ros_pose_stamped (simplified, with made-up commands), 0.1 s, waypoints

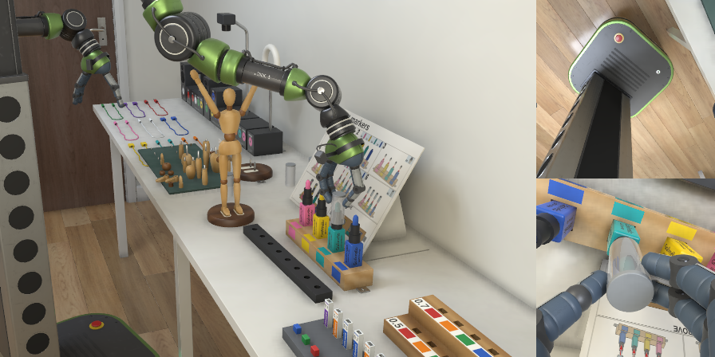R 394 -726 166, 0 7 -100, -13 99 7, 22, tips 0 -19 145, 12 20 146, -12 20 146. L 236 159 243, 0 0 -100, 57 -82 0, 126, tips 0 75 145, 12 -74 147, -12 -74 147. Base. Camera -569 -1673 697, 59 73 -34, 78 -62 1
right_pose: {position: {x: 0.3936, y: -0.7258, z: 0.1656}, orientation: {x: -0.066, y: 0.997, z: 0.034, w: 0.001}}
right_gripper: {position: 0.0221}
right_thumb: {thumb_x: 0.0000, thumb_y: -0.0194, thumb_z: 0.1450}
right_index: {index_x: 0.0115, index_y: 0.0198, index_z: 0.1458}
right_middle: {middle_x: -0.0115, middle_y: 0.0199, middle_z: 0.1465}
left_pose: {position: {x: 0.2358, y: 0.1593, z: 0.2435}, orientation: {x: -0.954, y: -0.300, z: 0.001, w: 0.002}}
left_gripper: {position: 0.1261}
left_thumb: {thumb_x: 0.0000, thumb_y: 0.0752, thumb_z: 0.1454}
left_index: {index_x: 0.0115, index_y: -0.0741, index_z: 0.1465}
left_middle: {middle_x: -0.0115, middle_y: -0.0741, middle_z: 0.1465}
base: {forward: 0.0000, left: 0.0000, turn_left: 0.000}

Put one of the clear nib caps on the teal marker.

right_pose: {position: {x: 0.3932, y: -0.7256, z: 0.1521}, orientation: {x: -0.066, y: 0.997, z: 0.033, w: -0.006}}
right_gripper: {position: 0.0077}
right_thumb: {thumb_x: 0.0000, thumb_y: -0.0124, thumb_z: 0.1429}
right_index: {index_x: 0.0115, index_y: 0.0145, index_z: 0.1447}
right_middle: {middle_x: -0.0115, middle_y: 0.0132, middle_z: 0.1445}
left_pose: {position: {x: 0.2361, y: 0.1598, z: 0.2433}, orientation: {x: -0.954, y: -0.300, z: 0.000, w: 0.002}}
base: {forward: 0.0000, left: -0.0004, turn_left: -0.001}
